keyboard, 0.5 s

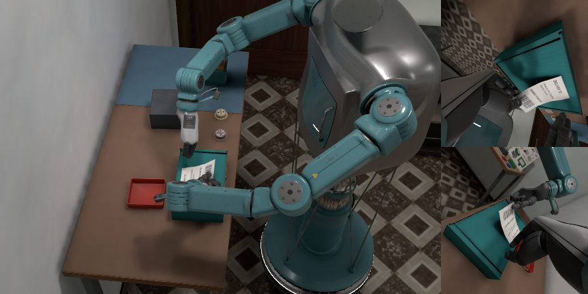R -98 1267 1022, -14 99 -1, 2 0 -100, 3, tips 15 34 124, 16 60 125, 6 43 75. L -33 1253 922, 7 25 97, -66 -72 23, 0, tips 16 -46 123, 16 -58 124, 7 -45 63. Base. Camera 2213, 0 77 63, 100 0 0

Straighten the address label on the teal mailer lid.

L> d4 f18
